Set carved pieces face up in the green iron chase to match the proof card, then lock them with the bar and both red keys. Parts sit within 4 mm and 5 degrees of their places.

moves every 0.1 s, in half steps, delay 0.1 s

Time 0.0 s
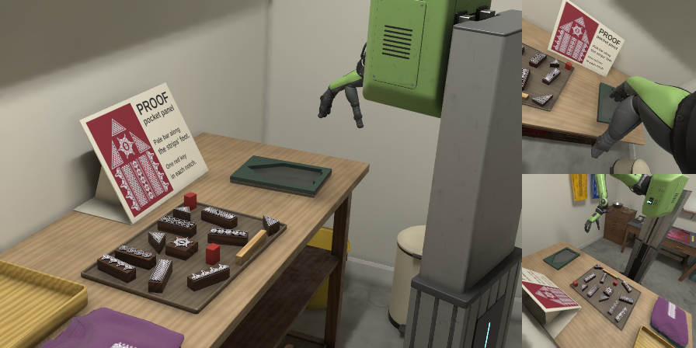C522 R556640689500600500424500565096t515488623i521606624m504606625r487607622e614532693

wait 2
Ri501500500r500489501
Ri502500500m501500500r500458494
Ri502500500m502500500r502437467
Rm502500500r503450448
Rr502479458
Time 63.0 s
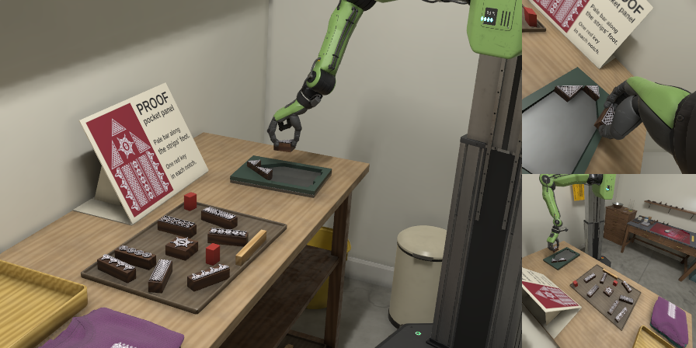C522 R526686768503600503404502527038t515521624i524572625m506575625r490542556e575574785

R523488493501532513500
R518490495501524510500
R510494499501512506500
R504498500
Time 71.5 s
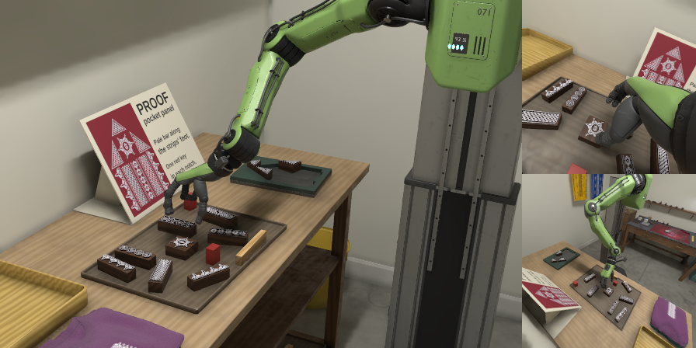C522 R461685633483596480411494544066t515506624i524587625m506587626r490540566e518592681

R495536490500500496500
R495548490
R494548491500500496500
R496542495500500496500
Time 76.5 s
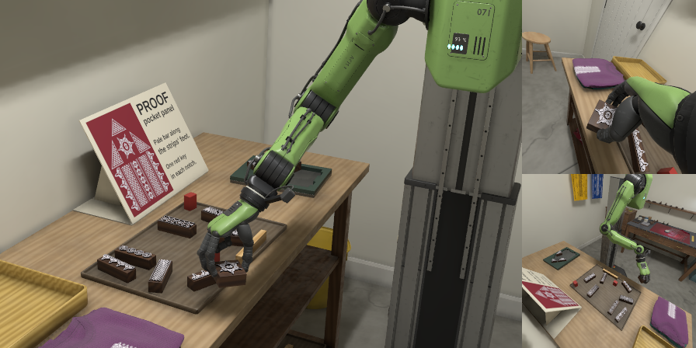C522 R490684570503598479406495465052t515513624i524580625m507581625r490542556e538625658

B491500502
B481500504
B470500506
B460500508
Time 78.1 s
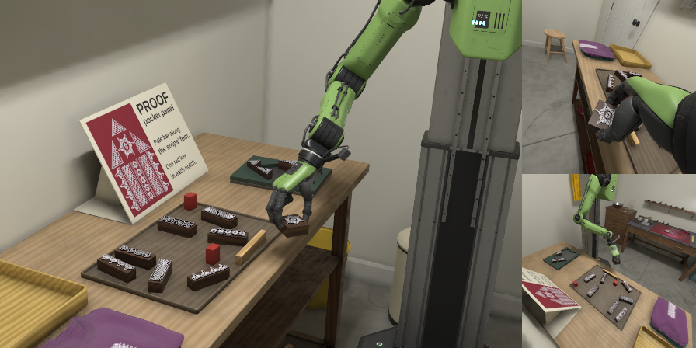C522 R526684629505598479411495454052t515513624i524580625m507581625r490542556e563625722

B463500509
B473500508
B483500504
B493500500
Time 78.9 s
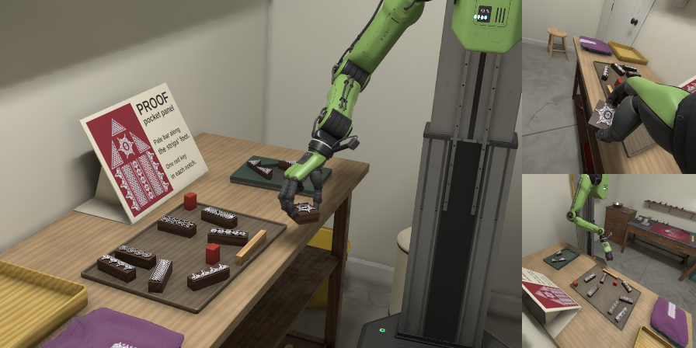C522 R532684645505598479412495453052t515513624i524580625m507581625r490542556e568625738

R501498506 B500500451
Ri500489499m499490499r500501500 B500500442
B500500434
R500500500 B500500428
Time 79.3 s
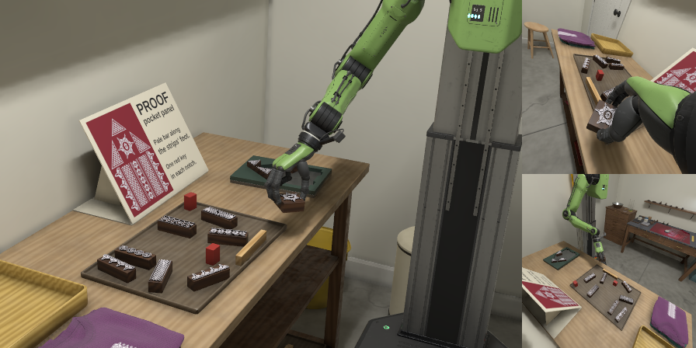C522 R523684662502598479406495466052t515513624i524580625m507581625r490543556e571625750

B500500424
R501498503 B500500420
B500500417
B500500416
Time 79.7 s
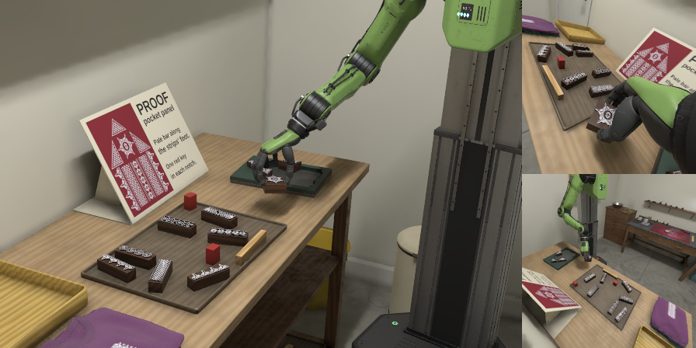C522 R514684692498598479401495487052t515513624i524580625m506581626r490543556e580625766

B500500418
B500500422
B500500426
B500500432
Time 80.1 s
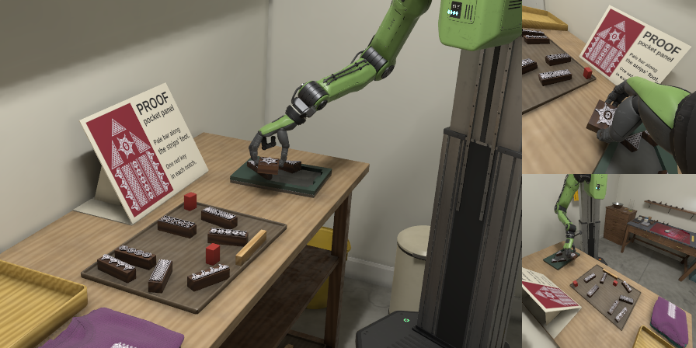C522 R512684725493598480401495511052t515513624i524580625m506581626r490543556e594624782

B500500439
B500500448
B500500457
B500500467
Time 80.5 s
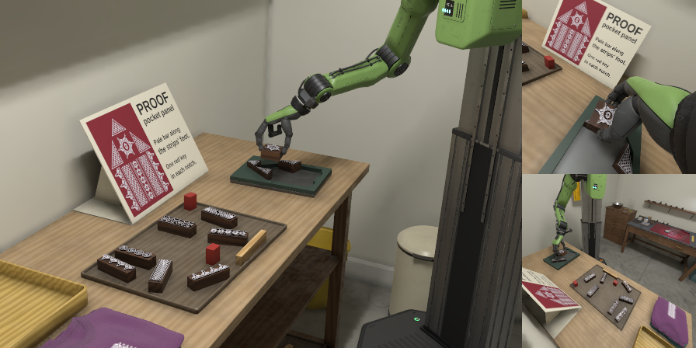C522 R516684750489598481404495528052t515513624i524580625m506581626r490543556e606624791

R499500497 B500500478
hold
R498498496
hold
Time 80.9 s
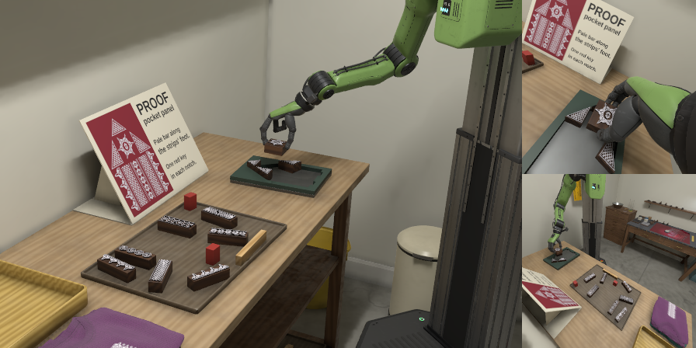C522 R518684759488598482406495535052t515513624i524580625m506581626r490543556e612625794

hold
hold
hold
R500514496498500499500
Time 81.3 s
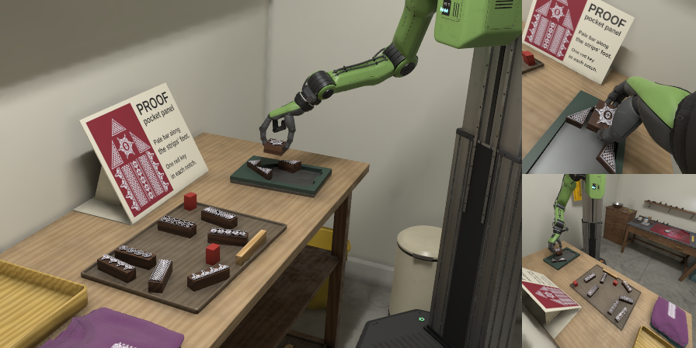C522 R518684758488598482406495535052t515513624i524580625m506581626r490543556e611625794

R500532493498500496500
R501546491498502496500
R500550496498502496500
R501548498498500496500
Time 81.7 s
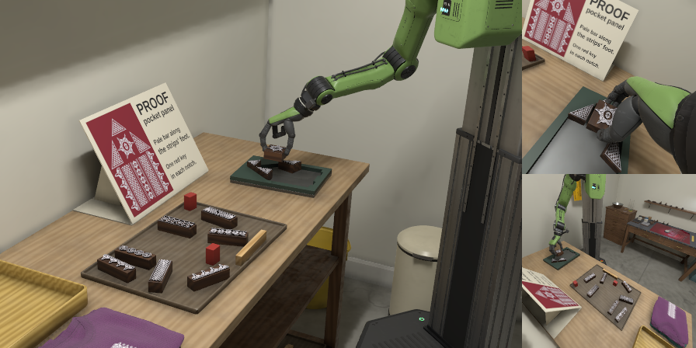C522 R518690757490598481406497535052t515513624i524580625m506581626r490543556e611627790

R500540500
R498532499498500499500
R500526500
R500518500
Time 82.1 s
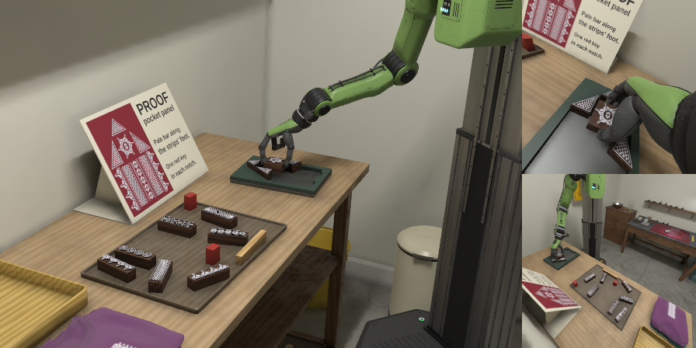C522 R518699757492598480406500535052t515513624i524580625m506581626r490543556e610629786

R500510500500500500500
R498504496
R499504494
R498502496500500500500
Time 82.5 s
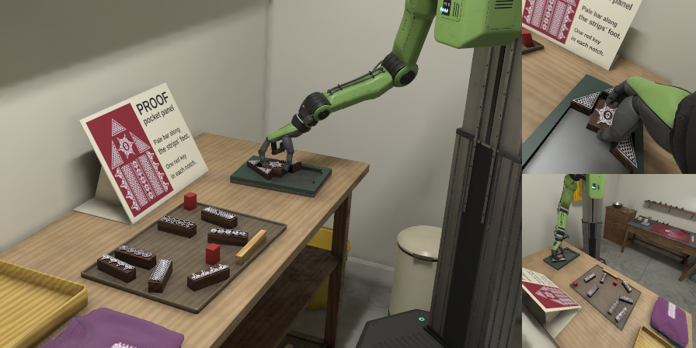C522 R518702757492597479406500535052t515513624i524580625m506581626r490543556e610630784

R498504499
hold
hold
hold
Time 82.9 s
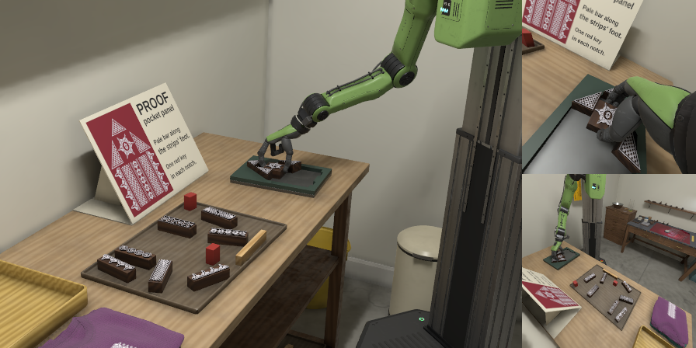C522 R517702756492597479406500535052t515513624i524580625m506581626r490543556e609630783

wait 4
R502502501t501511499i499494499m500495499
Rt501500500i500499500m500499500
Rt500499500i500502500m500502500
Rt500498500i500503500m500503500
Rt500497500i500504500m500504500
Rm500504500
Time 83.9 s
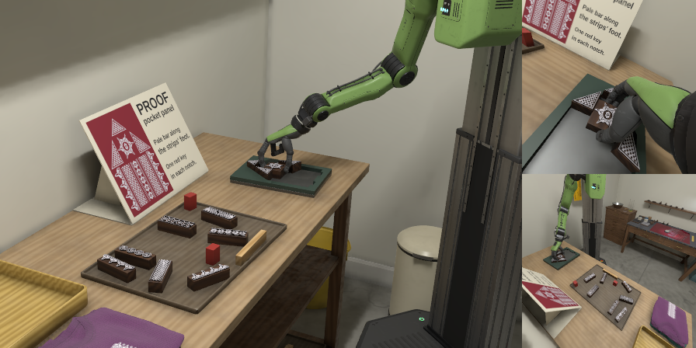C522 R518703756492597479406500535057t516510624i524583625m506582626r490543556e610630783

hold
Rm500504500
R499500497496498507500
R502496497487490520500m499504500
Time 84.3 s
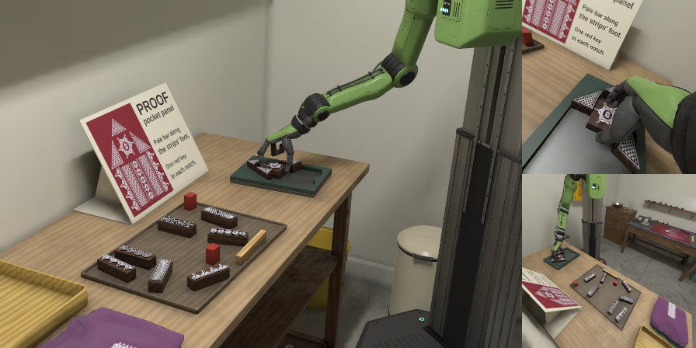C522 R518702756492597479406500535061t516508624i524585625m506584626r490543556e610630783

R503496495485480528500
R504496493489472533500
R503494492494470532500m500499500
R500494493504470528500
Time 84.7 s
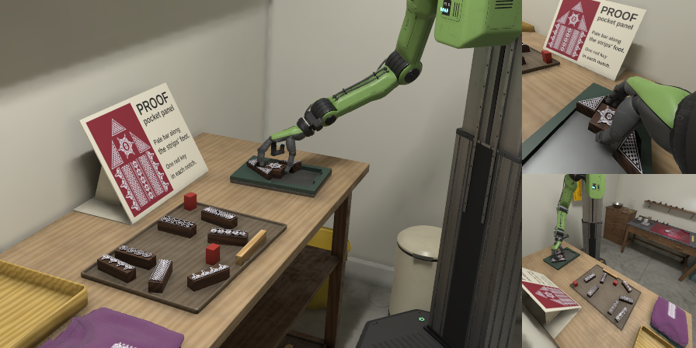C522 R517701755477592468404483521063t516508624i524585625m506587626r490543556e614629787

R492494495507478523500r500498504
R485496502505488515500t499500500m501499500r500499505
R480498506r500499505
R477498509501502503500r500499504
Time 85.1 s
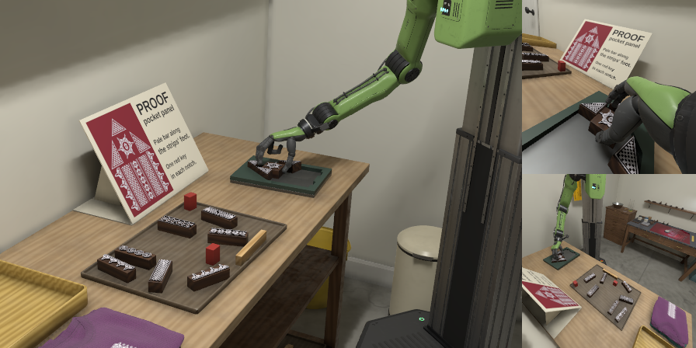C522 R515700755469589467405469507063t515508624i524585625m506586626r490542560e614628788

R480500509
R484500507500504500500
R493500503
R504500500501500498500m499500500
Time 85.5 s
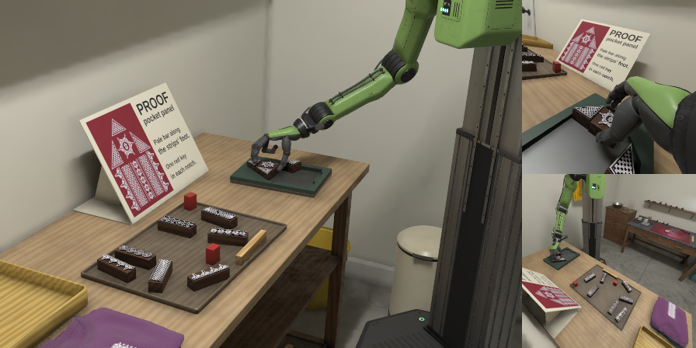C522 R511700756468589468405469509062t515508624i524585625m507585626r490541563e611628787

R524500496503496499500
R547500489503490499500
R562500492503488499500
R561500501506488499500
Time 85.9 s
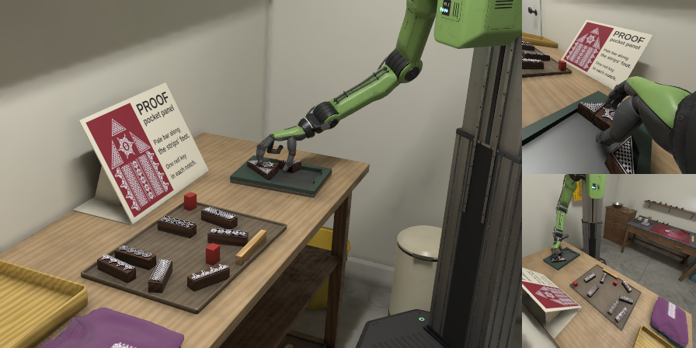C522 R518700755469590468405469504063t515508624i524585625m506586626r490541563e614628789

R551500513508490498500m500499499
R541502526508490498500
R526500530508494498500
R509500527506498499500m500499500
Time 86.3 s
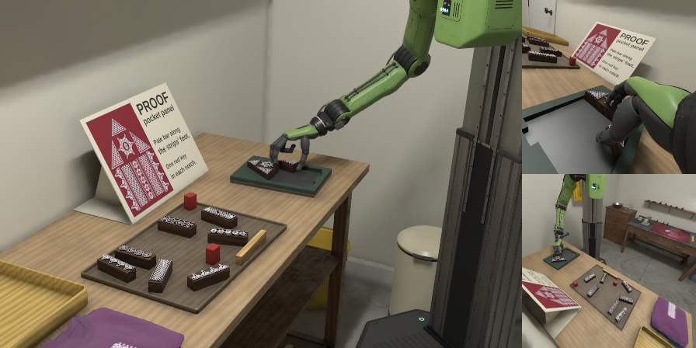C522 R527700759472592471405470495063t515508624i524585625m506586625r490541563e621625794

R493500519503502499500
R479500515500504500500
R472500515500506500500m500499501
R469500516498508499500m500500501
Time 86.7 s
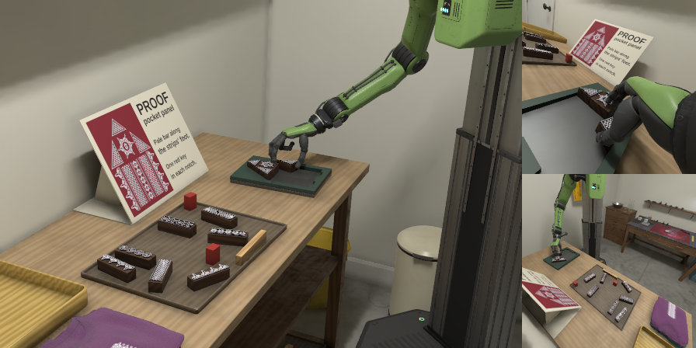C522 R525700763472592473405470496062t515508624i524585625m506585625r490541563e620623797

R468500517497508501500
R466500516497508501500
R468500513497508501500
R475500510
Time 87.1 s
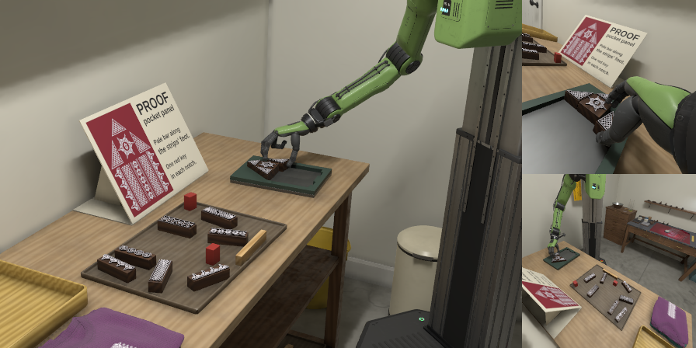C522 R519700766471592473405470502062t515508624i524585625m506585626r490541563e615624796

R486500508499504502500
R491500504
R497500501500500500500
R504498498
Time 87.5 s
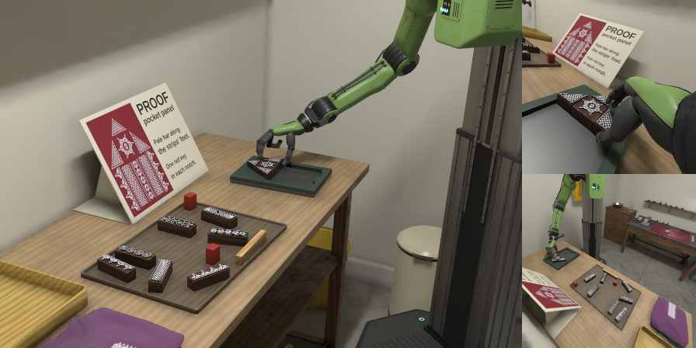C522 R516700768470591473405470505062t515508624i524585625m506585626r490541563e613624795

Rr500500501
Rr500500502
Rt500501500
Rr500500502
hold
R501494498
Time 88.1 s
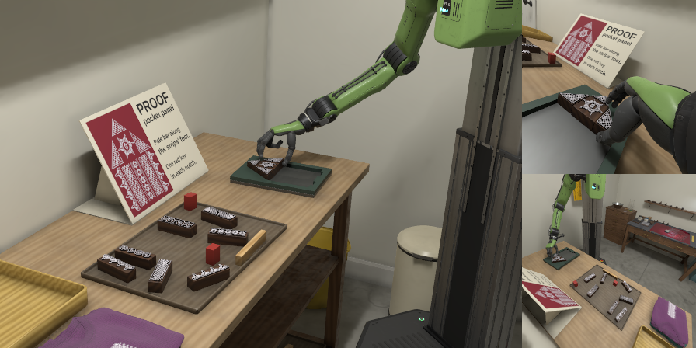C522 R516700768470591473405470504062t515508624i524585625m506585626r490541565e613624795

R501486498
R500474500501500498500
R502464501502500497500
R499444502500496500500
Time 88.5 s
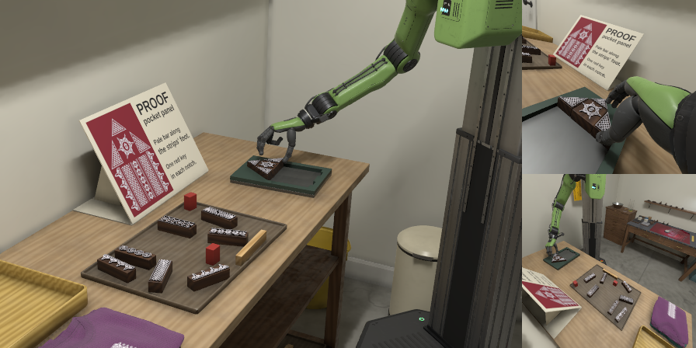C522 R516696767471592473404471504062t515509624i524585625m506585626r490541566e613623797

R496420500501486506500
R482426510503494502500t500491500i499508500m500509500
R464464534507516493500t500483500i499517500m500517500
R449494558511540483500t500481498i499516499m500519499
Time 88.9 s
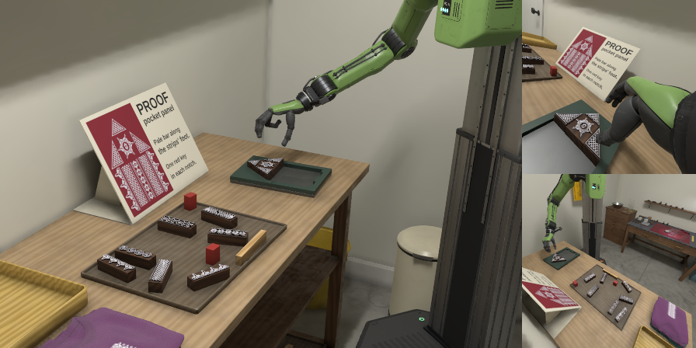C522 R514683769471592474405470501071t515504625i524590626m506590626r490541566e612614807

R443502573514552481500i500509499
R447496577514558481500i500505499
R454490577512560481500m500502500
R460484574511562483500
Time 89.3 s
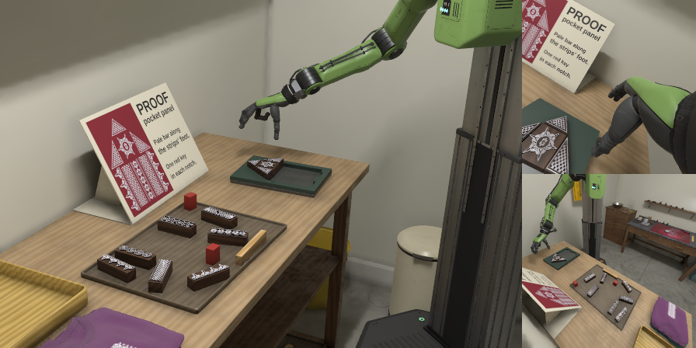C522 R504683785478597492408481534096t515488623i523605624m506606625r490541566e604615806

R466478573510562485500
R472472570510560485500
R480470565507558485500
R489468559505554489500
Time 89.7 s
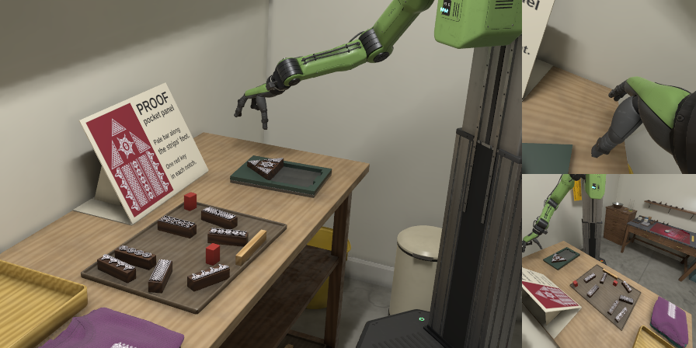C522 R498679800488599505429488569096t515488623i523606624m506606625r490541566e593616800

R494464555505552489500
R499466547504546490500
R502472534503536492500
R503482521502522497500
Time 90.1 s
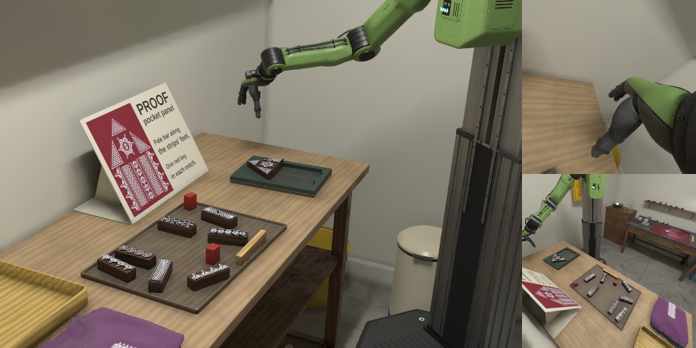C522 R497672810498599510456490589096t515488623i523606624m506606625r490541566e582614796

hold
R503496502501502498500
hold
R500500500
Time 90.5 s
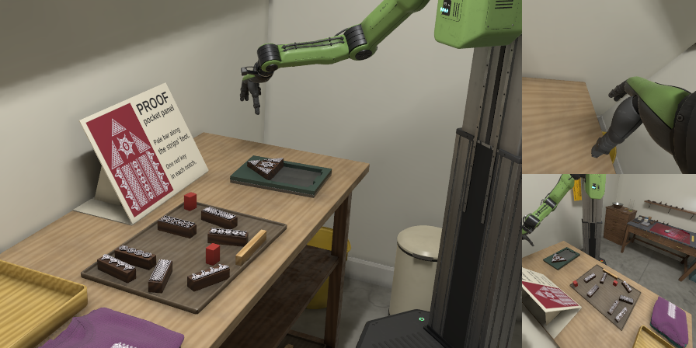C522 R497670812500599511462490592096t515488623i523606624m506606625r490541566e580613795

hold
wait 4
B500500503
B500500510
B500500521
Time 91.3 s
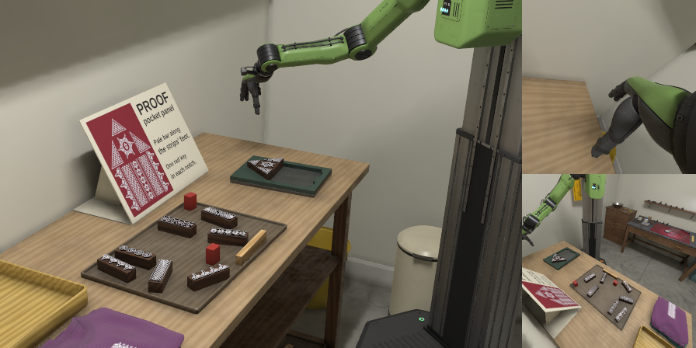C522 R497671812500599511462490592096t515488623i523606624m506606625r490541566e579613795

R499500497 B500500533
B500500543
R498498496 B500500551
R499498497 B500500558
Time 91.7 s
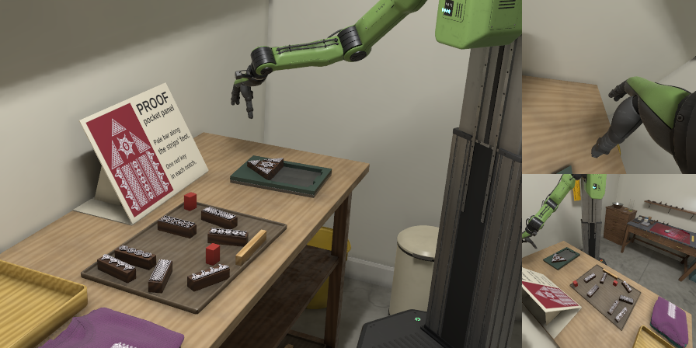C522 R489671798499599511454490588096t515488623i523606624m506606625r490541566e573613789

B500500566
B500500572
R499500497500498500500 B500500577
B500500580
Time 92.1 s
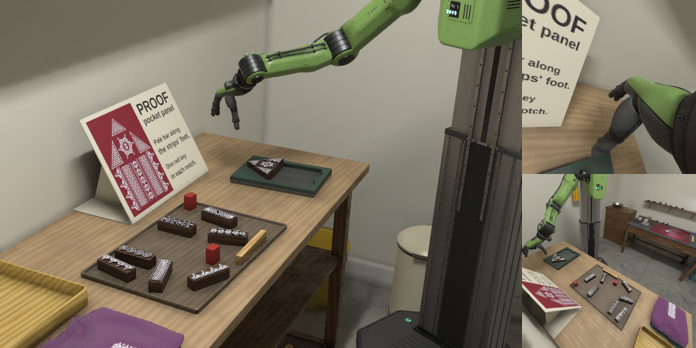C522 R477671767498599510439490579096t515488623i523606624m506606625r490541566e561613773

B500500583
B500500584
B500500584
B500500582
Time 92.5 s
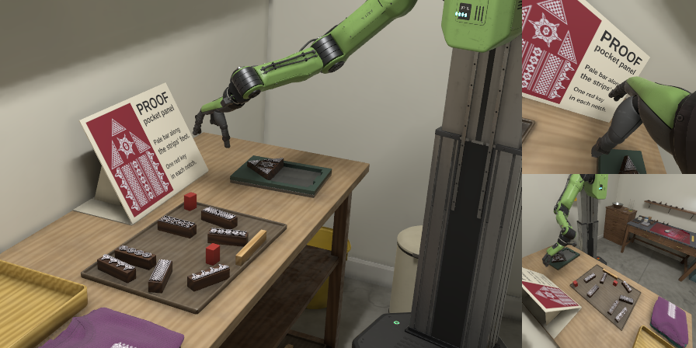C522 R470671724495599510422490561096t515488623i523606624m506606625r490541566e551613750

B500500579
B500500575
R502498501 B500500570
B500500562
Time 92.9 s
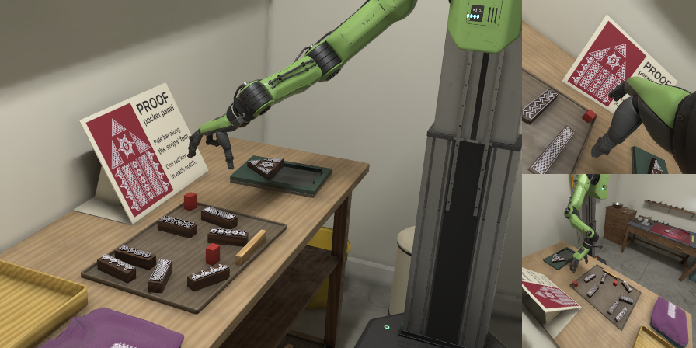C522 R474671682493599508410490542096t515488623i523606624m506606625r490541566e546613726

B500500554
B500500546
R499500502 B500500537
B500500527
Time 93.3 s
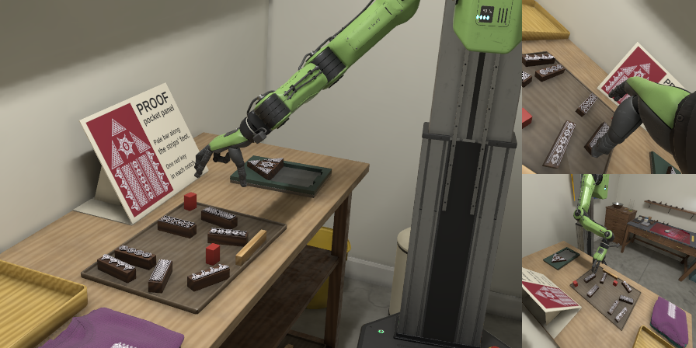C522 R482670654492599507404490526096t515488623i523606624m506606625r490541566e546613709

R499500502500502500500 B500500516
R500500504 B501500506
B505500498
R500502500 B513500493
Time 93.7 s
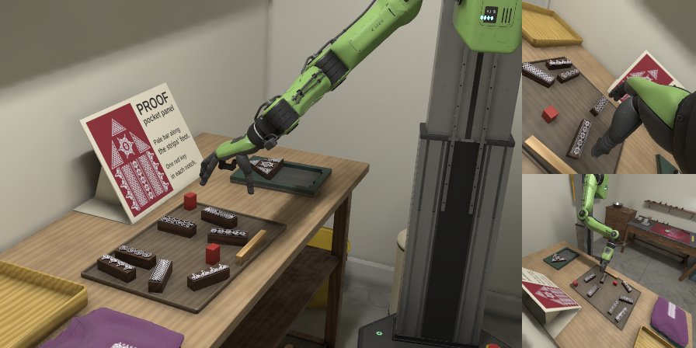C522 R486670645491599507403490522096t515488623i523606624m506606625r490541566e547613703

B522500488
R500502493 B531500484
B539499479
B547499475
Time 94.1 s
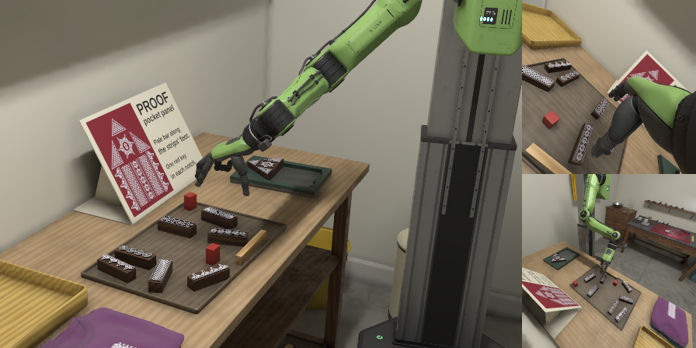C522 R482670642491599507404490524096t515488623i523606624m506606625r490541566e545613698

R499502502 B554499473
B560498471
B565498467
B568498467
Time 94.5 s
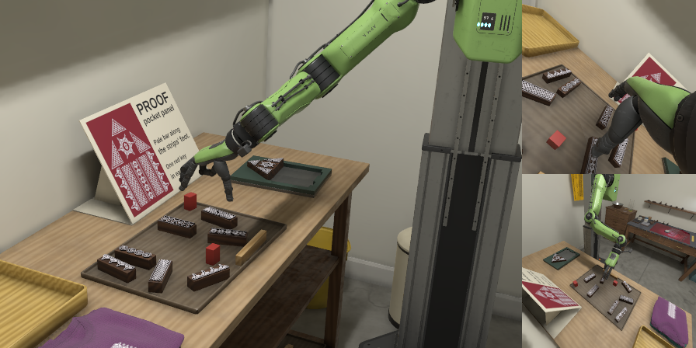C522 R472671634492599508406490532096t515488623i523606624m506606625r490541566e539613685

B571498466
B572498463
B573497463
B572497464
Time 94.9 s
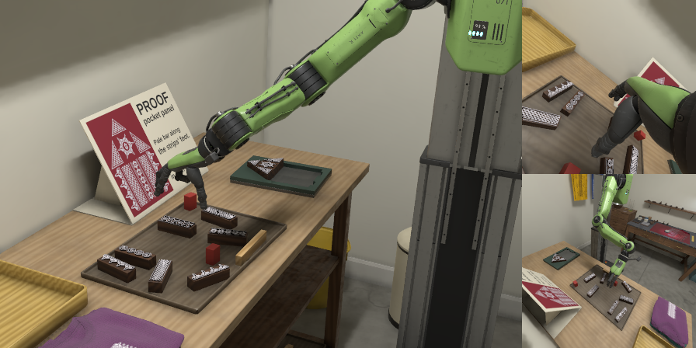C522 R458671624493599509410490541096t515488623i523606624m506606625r490541566e530613668

B571498466
B567498469
B563498468
R501498503 B558498470
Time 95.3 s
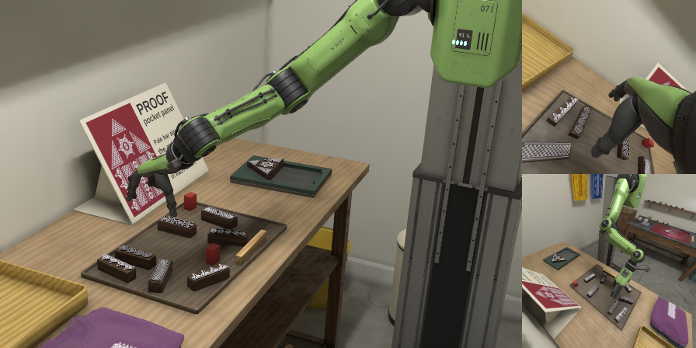C522 R442671615494599509414490550096t515488623i523606624m506606625r490541566e518613652

B552498475
B545499479
B537499483
R503498499 B529499486
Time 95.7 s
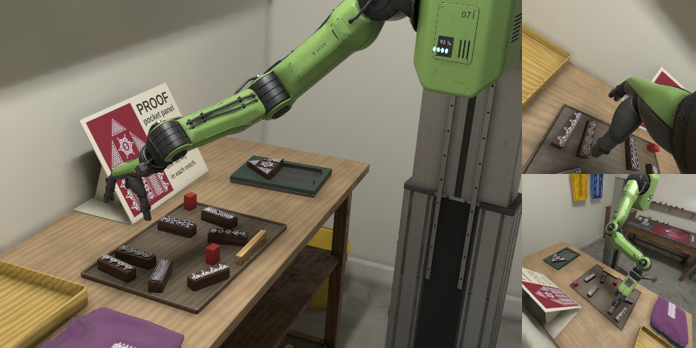C522 R430671611495599510418490557096t515488623i523606624m506606625r490541566e509613641

B520499490
B511500496
hold
hold
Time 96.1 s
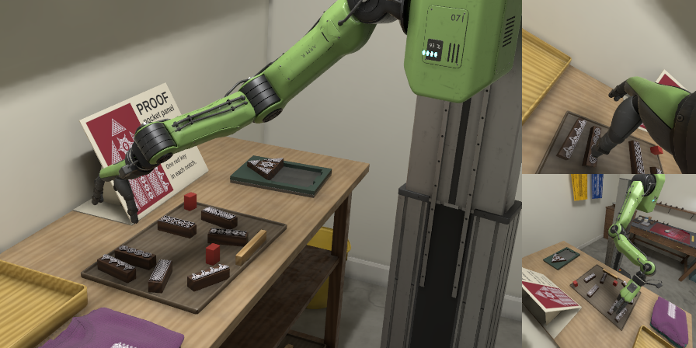C522 R425671608495599510420490559096t515488623i523606624m506606625r490541566e505613636

hold
hold
hold
hold
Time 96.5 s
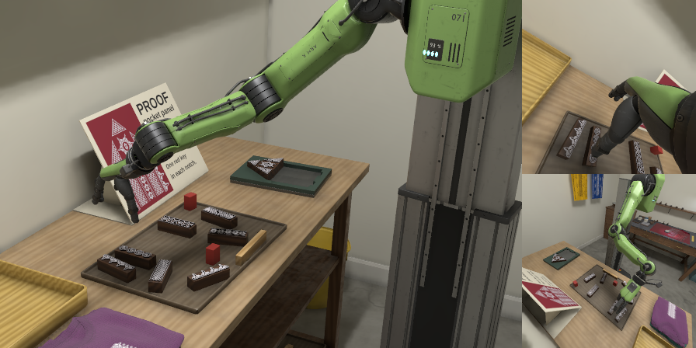C522 R426671608495599510420490559096t515488623i523606624m506606625r490541566e505613636

hold
hold
hold
hold
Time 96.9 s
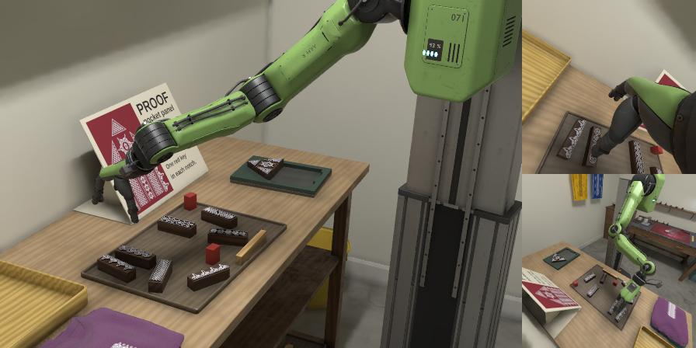C522 R425671608495599510420490559096t515488623i523606624m506606625r490541566e505613636

R500510500e500510500
R500526500e500526500
R500544500e501540498
R501552498e501548498
